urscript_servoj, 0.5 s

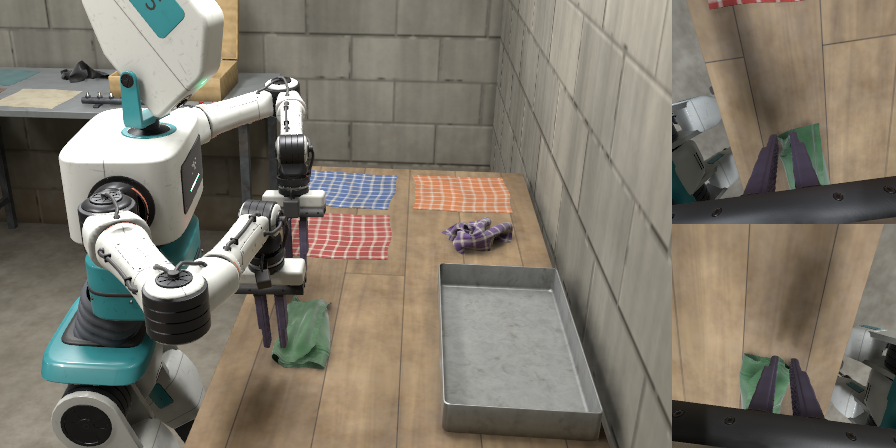R joints 90 62 -90 140 89 -82 -7, 311 -184 81, 5 13 -99, -99 10 -4, 18. L joints 98 43 -98 130 92 -76 -9, 335 106 80, 3 -13 -99, 100 -9 4, 18. Torso joints 330. Base. Camera 432 -1441 876, -1 91 -41, 100 1 0
servoj([1.5734, 1.0892, -1.5629, 2.4388, 1.5548, -1.4359, -0.1266]) # right
rq_move(219) # right
servoj([1.7144, 0.7478, -1.7136, 2.2643, 1.6059, -1.3331, -0.1551]) # left
rq_move(218) # left
set_torso([0.330])
set_base([0.000, 0.000, 0.0000])

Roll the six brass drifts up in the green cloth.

servoj([1.5747, 1.0873, -1.5570, 2.4256, 1.5683, -1.4359, -0.1379]) # right
rq_move(254) # right
servoj([1.7144, 0.7609, -1.7075, 2.2601, 1.6187, -1.3312, -0.1727]) # left
set_base([0.000, 0.000, 0.0001])
